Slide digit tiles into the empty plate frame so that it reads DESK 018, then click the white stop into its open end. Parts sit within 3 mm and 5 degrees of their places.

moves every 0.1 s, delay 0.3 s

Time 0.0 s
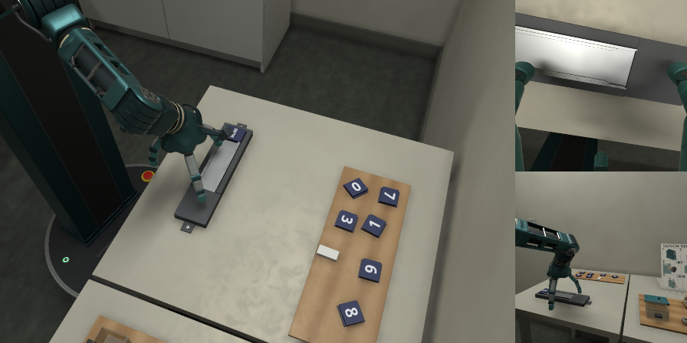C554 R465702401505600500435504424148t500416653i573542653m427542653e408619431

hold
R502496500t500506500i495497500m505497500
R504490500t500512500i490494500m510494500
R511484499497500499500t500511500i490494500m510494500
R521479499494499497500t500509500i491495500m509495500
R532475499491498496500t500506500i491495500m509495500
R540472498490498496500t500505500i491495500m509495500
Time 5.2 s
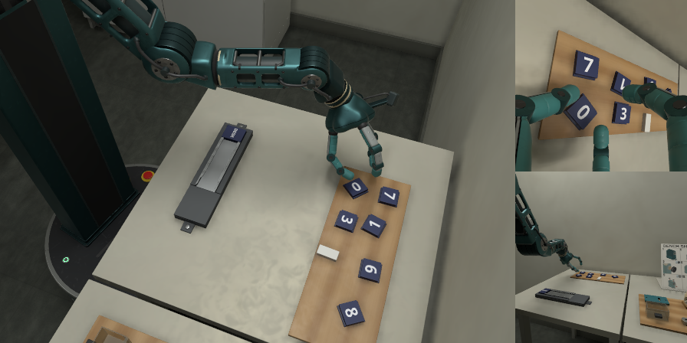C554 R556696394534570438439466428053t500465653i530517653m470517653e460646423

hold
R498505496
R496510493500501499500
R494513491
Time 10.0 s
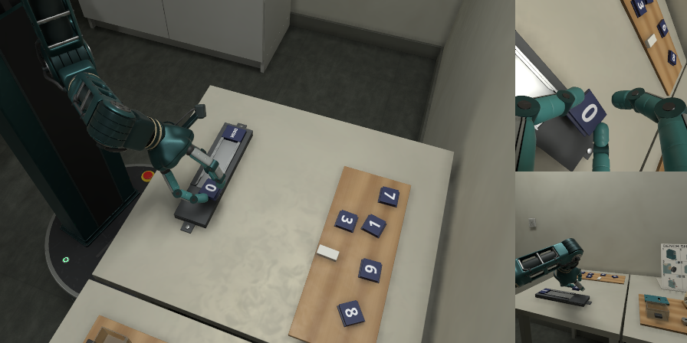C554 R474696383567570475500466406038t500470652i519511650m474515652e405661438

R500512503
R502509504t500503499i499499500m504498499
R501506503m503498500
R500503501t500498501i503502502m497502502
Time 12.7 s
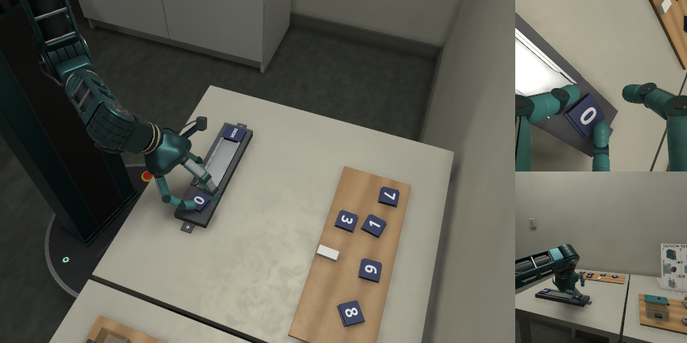C554 R472702382556575464483468407048t500465652i530518653m477513649e402660441

Rm484509505
Rm482510506
Rm481511506
R499507501m479512506
R499503501m478513506
R499497501m476514506
R499487502m476514505
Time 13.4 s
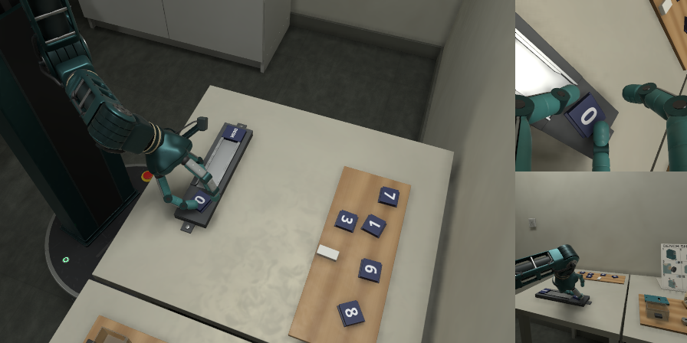C554 R473702382556575464484468407048t500465652i530518653m477513650e402660441

R499479503502501500500m479512503
R500481505502502500500m488507500
R500489506501502500500m509495498
R500497505m515491497
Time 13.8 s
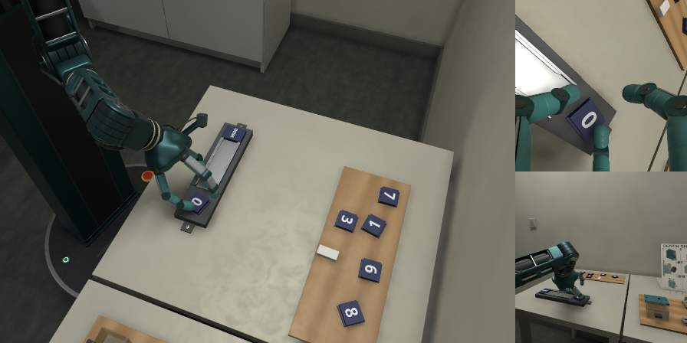C554 R472698383555576465484469406063t500465652i530518653m458524656e402660441

Rm515491497
R500500500
hold
Rm502499500
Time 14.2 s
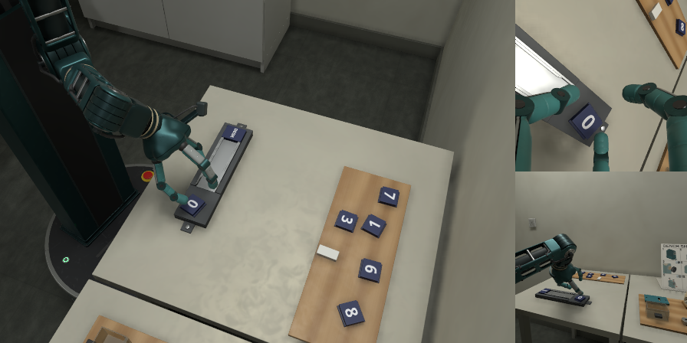C554 R472694385554576465482470406058t500465652i530518653m464521654e401660441

R496503495500501499500
R492508488500502499500
R491512485500502500500
R492513486499502500500
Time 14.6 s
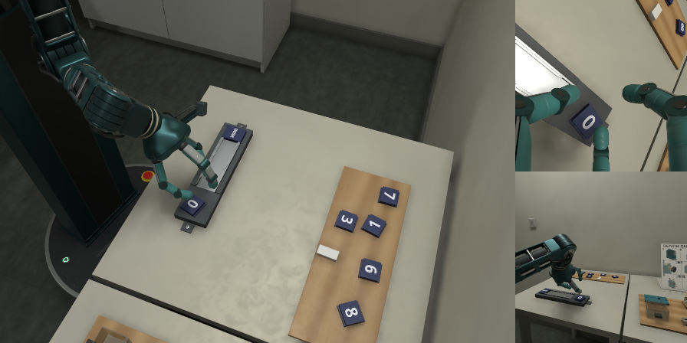C554 R472694385555576465482470406054t500465652i530518653m469518652e401660442

R494513491
R497512497
R499510500
R500509500
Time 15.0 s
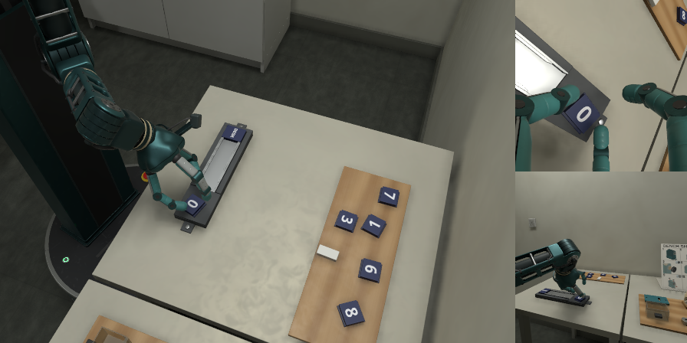C554 R468699379554575463479470407054t500465652i530518653m469518653e403660442

R500507500
R500506500
hold
Rm498501501
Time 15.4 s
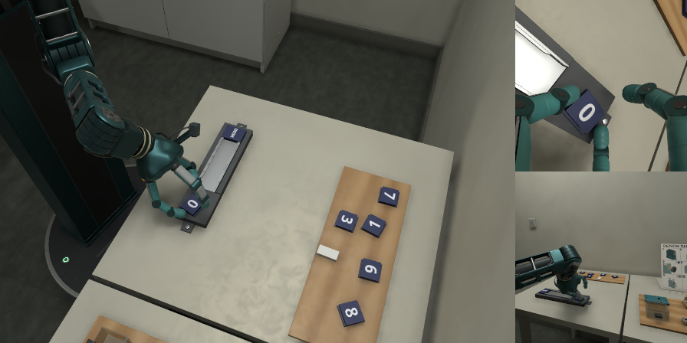C554 R468703378554575463478469407053t500465652i530518653m470517652e403660442

hold
Rt500498501m497502501
Rt500500501i498499500m499500501
R500505501500500502500t500504501i495497500m503498501
hold
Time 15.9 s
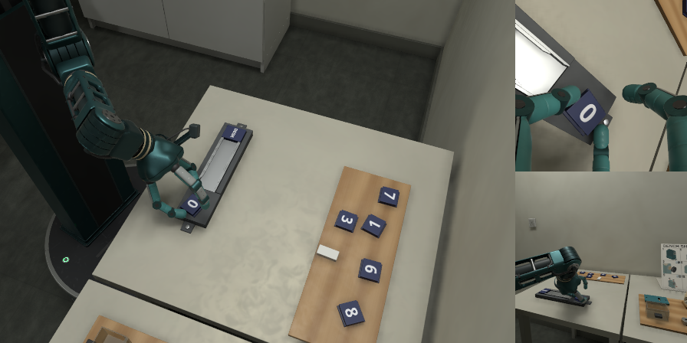C554 R468703378555575462478469407052t500466652i530518653m471517652e403660442

R500505500500500502500t500504501i495497500m503498501
Rt500501500i498499500m500500501
Rt500503498i496497498m504497498
R500505499500500501500t500504498i495497498m506497498
R500502500
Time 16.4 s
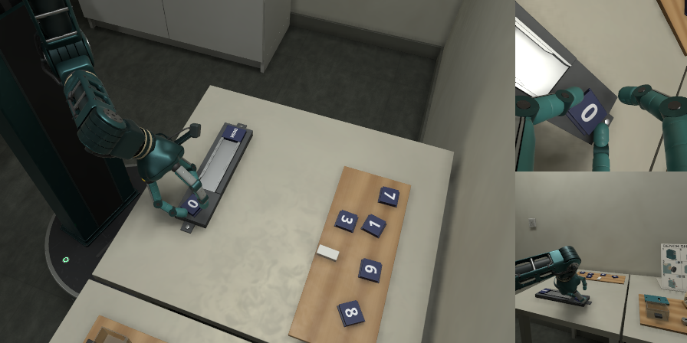C554 R468703379554576463479469407044t500470653i525514653m473515653e403660442

R500497500
R500495500
R500495500500500499500
R500497500
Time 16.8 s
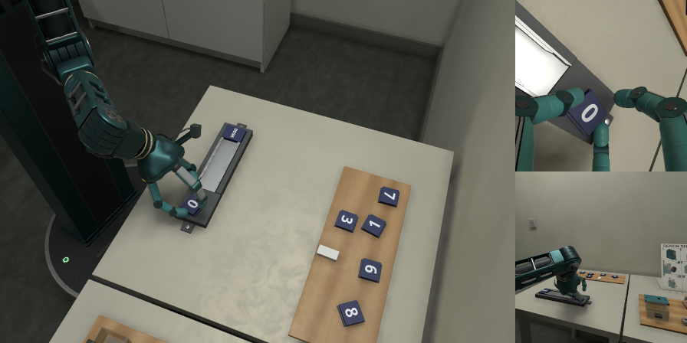C554 R468703379553576463480469407039t500470652i521512651m474515652e403660442

hold
hold
hold
R500499500
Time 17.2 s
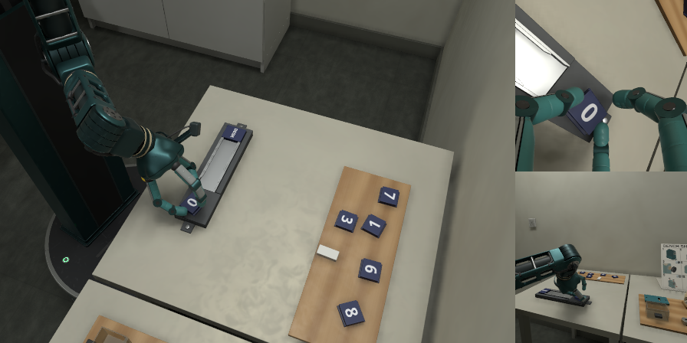C554 R468702379554576463479469407039t500470652i520512651m474515652e403660442

R500494500e501494499
R500488500e501487499
R500486500e501485499
R500491500e500490499
hold
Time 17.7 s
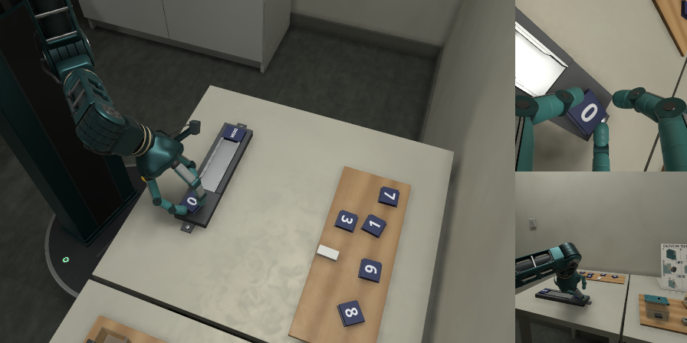C554 R468699379554576463479469407039t500470652i520512651m474515652e403658442

hold
R500499500
R500494501501499500500
R501488501501497500500
R503488502500492500500
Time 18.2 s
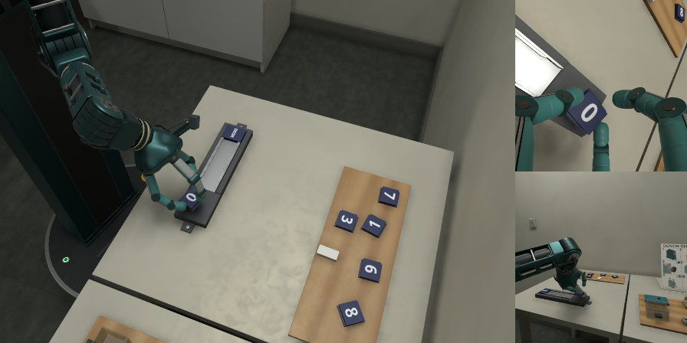C554 R468697379554576463479469407039t500470652i520512651m474515652e403655442

R505492504500488500500
R506501506500486500500
R505510506500487500500
R504516504500490500500
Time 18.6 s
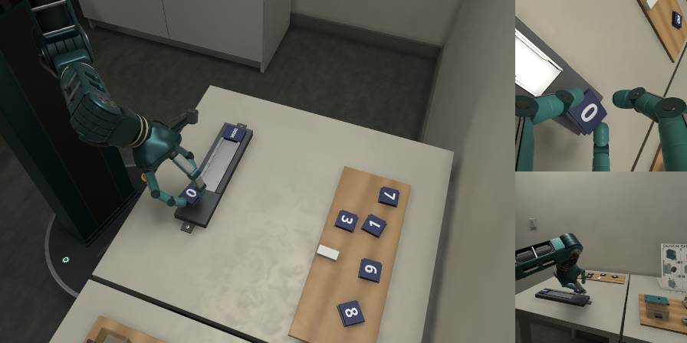C554 R469693380556576468487469406039t500470652i520512651m474515652e405656439

R502518503500494500500
R501516503
R501513504
R501509504
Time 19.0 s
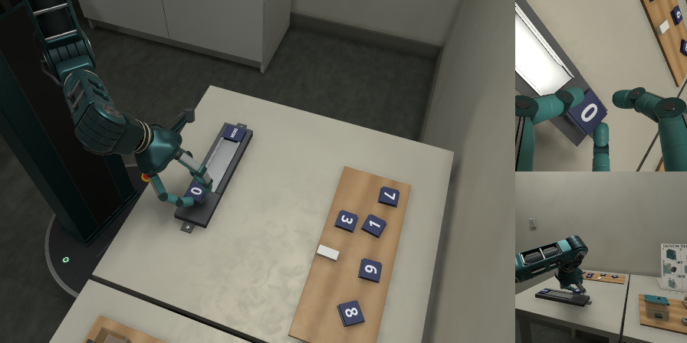C554 R471697382561576477503469405039t500470652i520512651m474515652e406656436

R501506503
R501503502
hold
hold
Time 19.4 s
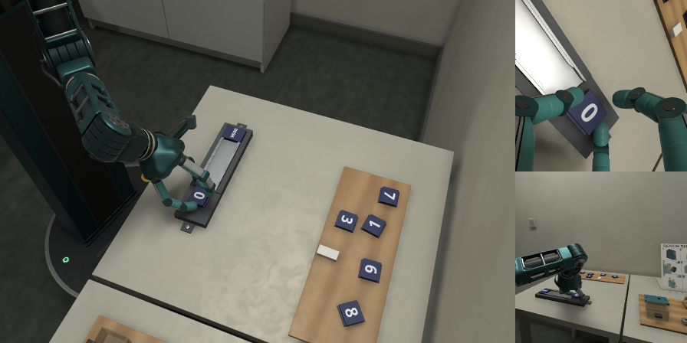C554 R471702383561576478504469405039t500470652i520512651m474515652e405656437

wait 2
R499501500500500499500
R500501501
R501501503
R502500504
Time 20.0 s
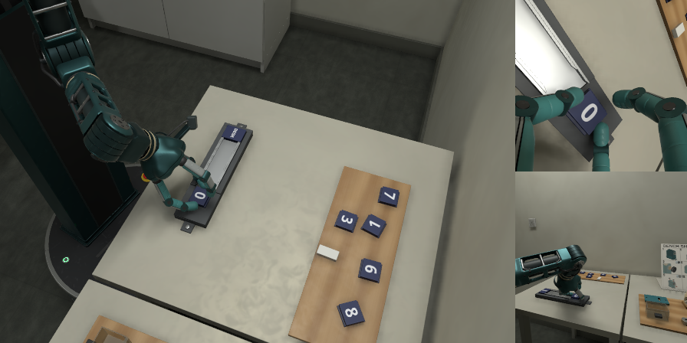C554 R472703384561576478503469405039t500470652i520512651m474515652e405656438

R501500504
R501500505
R502500505
R502500505
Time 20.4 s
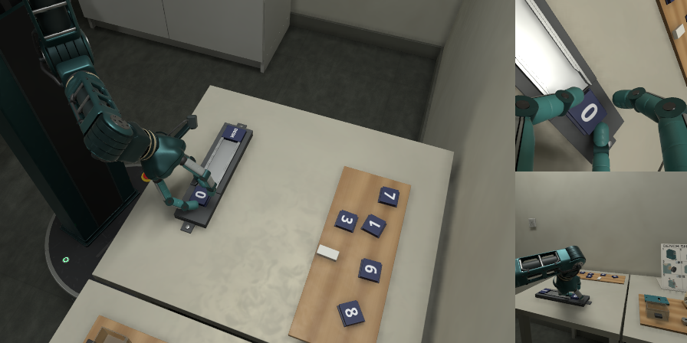C554 R472703385562575478503469405039t500470652i520512651m474515652e404656438

R502500505
R502500505
R502500505
R502500505
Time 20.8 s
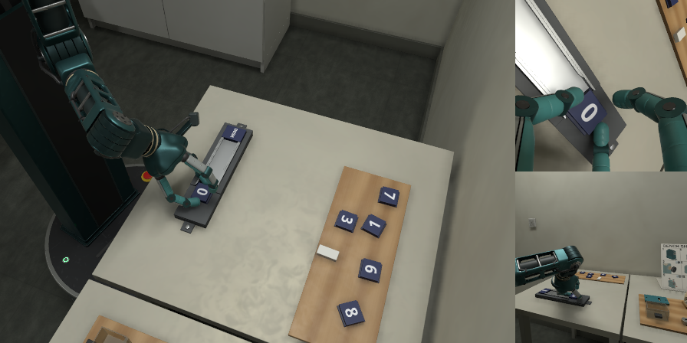C554 R473703387562575478503469405039t500470652i520512651m474515652e403656440

R502499505
R501499504
hold
hold
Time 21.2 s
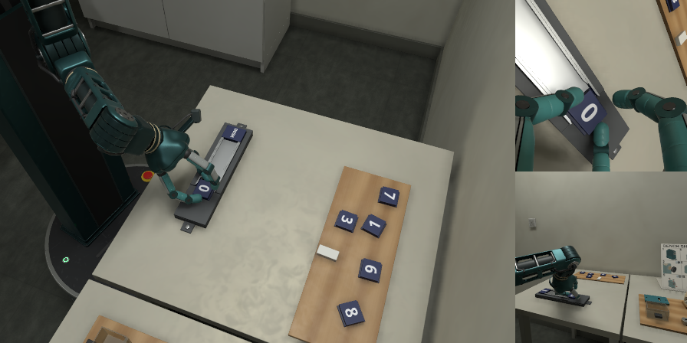C554 R474703389562575478503469405039t500470652i520512651m474515652e402656440

hold
Rt500502500m502498499
Rt500501500m501500500
R500498500t500499500i501501500m499501500
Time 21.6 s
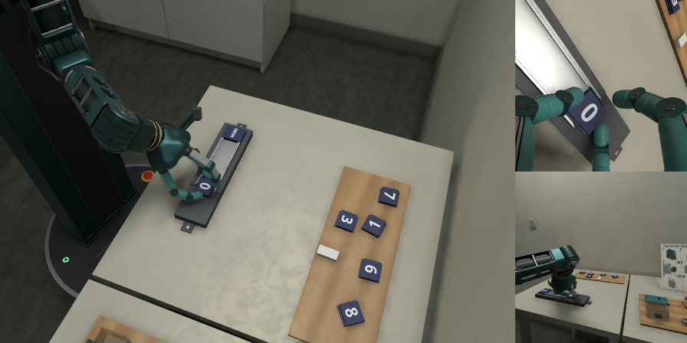C554 R474703390562575478503469405039t500470652i520512651m474515652e402655441

R500497500t500498500i502501500m498501500
R500494500t500498500i503502500m498501500
R501491499t500496500i506503501m497502500
R506487495498498500500t500498500i508504501
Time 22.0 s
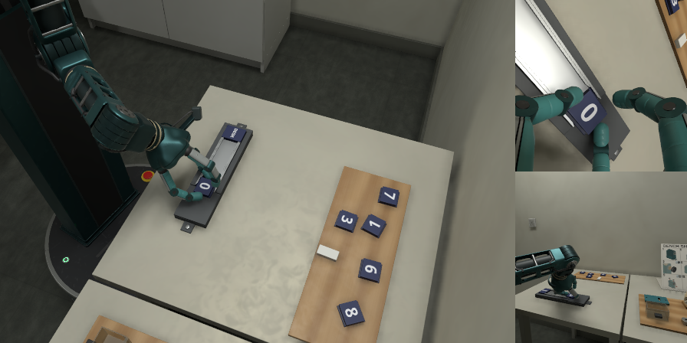C554 R474702390562575478503469405042t500468652i521512651m473516652e402655441

R513485491496496500500i507504501
R522484484492492500500
R531484479488489500500
R539483477486487500500t500499500
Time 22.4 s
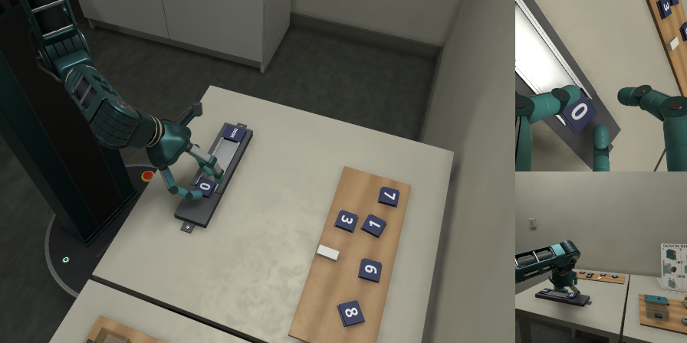C554 R476697388563575477506467406051t500465652i528516652m470517652e403656438

R543482477485486500500
R545481480485485500500
R546480483485485500500
R547478486484486501500
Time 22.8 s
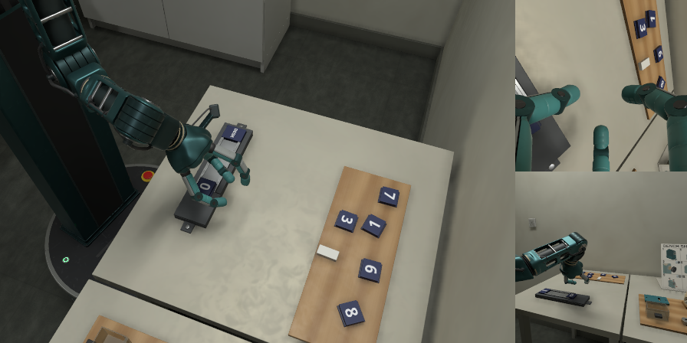C554 R492690379567570475522449417053t500465652i530517652m470518652e413657425

R547478489484486501500
R548477492484486501500
R548476495484486502500i501501500
R547475498484485503500
